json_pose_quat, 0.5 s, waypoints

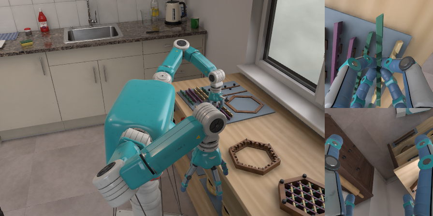R 302 -445 345, 0 0 -100, 83 56 0, 126, tips 0 -73 123, 72 0 123, 0 72 123, -72 0 123. L 343 392 84, 1 0 -100, 2 -100 0, 9, tips 0 12 122, 11 0 122, 0 -11 122, -11 0 122. Base. Camera 292 -1094 974, -14 85 -51, 99 15 -3
{"right": {"position": [0.302, -0.445, 0.345], "rotation": [0.000, -0.467, -0.884, 0.001], "gripper": 0.126, "thumb": [0.000, -0.073, 0.123], "index": [0.072, 0.000, 0.123], "middle": [0.000, 0.072, 0.123], "ring": [-0.072, 0.000, 0.123]}, "left": {"position": [0.343, 0.392, 0.084], "rotation": [0.000, -1.000, -0.011, -0.003], "gripper": 0.009, "thumb": [0.000, 0.012, 0.122], "index": [0.011, 0.000, 0.122], "middle": [0.000, -0.011, 0.122], "ring": [-0.011, 0.000, 0.122]}, "base": [0.000, 0.000, 0.000]}

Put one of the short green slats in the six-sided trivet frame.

{"right": {"rotation": [0.000, -0.463, -0.886, 0.000]}, "left": {"position": [0.427, 0.263, 0.087], "rotation": [-0.002, -0.920, -0.393, -0.002], "gripper": 0.000, "thumb": [0.000, 0.002, 0.116], "index": [-0.005, 0.000, 0.113], "middle": [0.000, 0.005, 0.113], "ring": [0.005, 0.000, 0.112]}}
